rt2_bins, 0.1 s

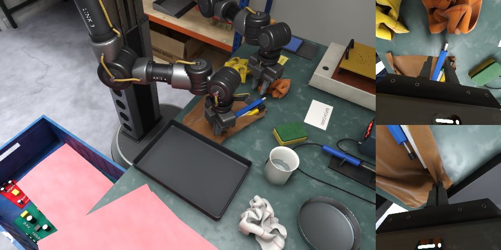R 423 -148 38, 0 0 -100, 86 -51 0, 3. L 461 75 74, 0 0 -100, 96 -26 0, 29. Base. Camera 637 -634 741, -35 51 -79, 83 56 0

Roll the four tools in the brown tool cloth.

0 130 128 131 128 128 130 247 128 128 128 128 128 128 188 128 128 128
